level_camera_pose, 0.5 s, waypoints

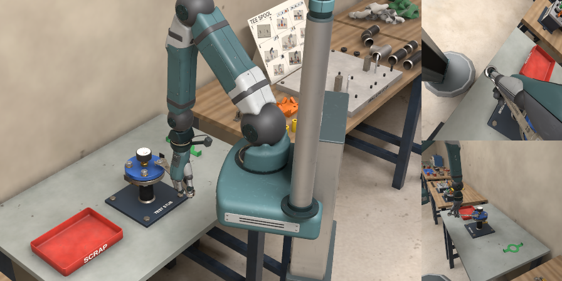R -48 1172 1550, 44 80 41, -59 60 -54, 0, tips 67 94 80, 23 63 92, 5 57 93. Base. Camera 1333, 0 55 83, 100 0 0
R488793637544580541441560446000t500500500i500500500m500500500 B500500500

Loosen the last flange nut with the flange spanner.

R489793637543580542443560445000t497501501i500498498m500501499
